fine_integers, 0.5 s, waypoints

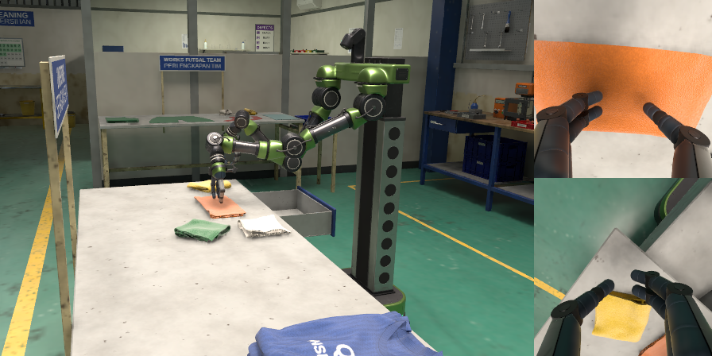R 589 -267 907, 0 1 -100, -71 71 0, 22, tips 0 -20 146, 12 19 147, -12 19 146. L 745 149 846, 0 0 -100, -3 100 0, 55, tips 0 37 145, 12 -36 147, -12 -36 146. Base. Camera 1231 2202 1441, -31 -92 -23, -95 32 1
58883,-26709,90710,-12039,28962,58,2244,0,-2049,14573,1152,1900,14666,-1151,1909,14615,74500,14871,84606,425,-31389,-52,5517,0,3660,14543,1152,-3572,14661,-1151,-3562,14627,0,0,0

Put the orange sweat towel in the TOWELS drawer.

58886,-26715,90695,-12248,28864,47,2259,0,-2098,14576,1152,1910,14661,-1151,1968,14636,74551,14888,81856,195,-31453,-38,5501,0,3722,14542,1151,-3595,14659,-1152,-3549,14627,-51,-9,-1
